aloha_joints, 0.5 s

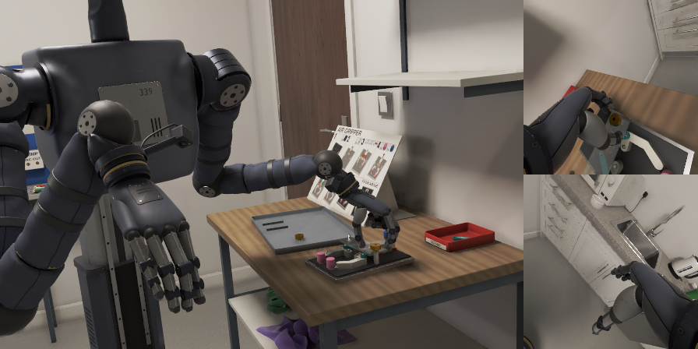R joints 27 13 -25 130 8 -115 30, 469 -133 262, 0 0 -100, 100 0 0, 96, tips 15 -12 123, 21 106 124, 4 106 125, -13 107 122, -28 104 102. L joints -40 8 51 123 31 -61 6, 208 530 71, 1 0 -100, -76 -65 0, 45, tips 15 -17 124, 24 -77 125, 6 -77 125, -10 -40 66, -21 -39 59. Torso joints 795. Base. Camera 1059 -403 524, -79 57 -20, 60 80 -9
[-0.697, 0.142, 0.888, 2.143, 0.547, -1.067, 0.112, 0.47, 0.015, -0.017, 0.124, 0.024, -0.077, 0.125, 0.006, -0.077, 0.125, -0.010, -0.040, 0.066, -0.021, -0.039, 0.059, 0.472, 0.229, -0.431, 2.271, 0.145, -2.011, 0.530, 1.00, 0.015, -0.012, 0.123, 0.021, 0.106, 0.124, 0.004, 0.106, 0.125, -0.013, 0.107, 0.122, -0.028, 0.104, 0.102, 0.795, 0.000, 0.000, 0.000]

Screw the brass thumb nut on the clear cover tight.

[-0.434, 0.168, 0.639, 2.150, -0.236, -1.691, 1.251, 0.47, 0.015, -0.016, 0.124, 0.024, -0.077, 0.125, 0.006, -0.076, 0.125, -0.010, -0.040, 0.066, -0.021, -0.039, 0.059, 0.470, 0.230, -0.430, 2.269, 0.145, -2.008, 0.529, 1.00, 0.015, -0.012, 0.123, 0.021, 0.106, 0.124, 0.004, 0.106, 0.125, -0.013, 0.107, 0.122, -0.028, 0.104, 0.102, 0.795, 0.000, 0.000, 0.000]
